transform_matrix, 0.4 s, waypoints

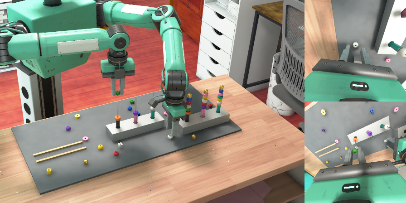R 596 -107 202, 0 0 -100, 50 87 0, 17. L 745 30 51, 0 -1 -100, -91 40 -1, 35. Camera 1613 -985 1035, -58 60 -54, 70 71 4
right matrix: -0.866 0.500 -0.003 0.596 0.500 0.866 -0.001 -0.107 0.002 -0.002 -1.000 0.202; gripper: 0.017
left matrix: -0.403 -0.915 0.003 0.745 -0.915 0.403 -0.012 0.030 0.010 -0.008 -1.000 0.051; gripper: 0.035

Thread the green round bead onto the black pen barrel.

right matrix: -0.870 0.493 -0.003 0.598 0.493 0.870 0.000 -0.106 0.003 -0.002 -1.000 0.181; gripper: 0.015
left matrix: -0.337 -0.942 0.002 0.745 -0.942 0.337 -0.011 0.029 0.010 -0.006 -1.000 0.047; gripper: 0.029
